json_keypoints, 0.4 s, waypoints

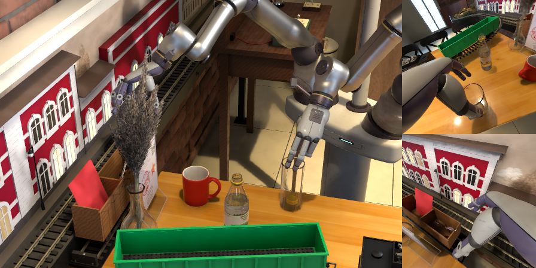R 757 -235 993, 34 31 -89, 71 -70 3, 106, tips 16 -12 136, 28 115 137, 6 116 138, -11 31 89. L 515 172 925, 16 -22 -96, -81 -58 0, 87, tips 17 0 137, 27 -103 138, 6 -103 138, -11 -31 88. Camera 1638 1093 1834, -56 -66 -51, -76 65 -1
{"right": {"points": [715.8, -271.4, 1099.3, 712.0, -190.6, 990.7, 801.2, -279.0, 994.4], "thumb": [16.5, -12.1, 135.6], "index": [28.4, 115.0, 137.2], "middle": [5.5, 115.7, 137.6], "ring": [-10.9, 31.2, 88.9]}, "left": {"points": [495.6, 198.5, 1040.3, 471.5, 140.3, 925.0, 558.4, 202.8, 924.9], "thumb": [16.9, 0.3, 136.8], "index": [27.3, -103.1, 138.3], "middle": [5.5, -103.4, 138.1], "ring": [-10.9, -30.7, 88.0]}}

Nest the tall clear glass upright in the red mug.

{"right": {"points": [715.9, -271.3, 1099.3, 712.1, -190.5, 990.7, 801.3, -278.9, 994.4], "thumb": [16.5, -12.2, 135.6], "index": [28.8, 114.4, 136.9], "middle": [5.5, 115.4, 137.5], "ring": [-11.0, 31.1, 88.6]}, "left": {"points": [493.9, 199.5, 1009.5, 473.5, 142.8, 894.2, 555.0, 201.5, 894.7], "thumb": [17.0, -2.7, 136.8], "index": [27.2, -100.1, 138.3], "middle": [5.5, -99.4, 138.1], "ring": [-10.9, -30.7, 89.0]}}
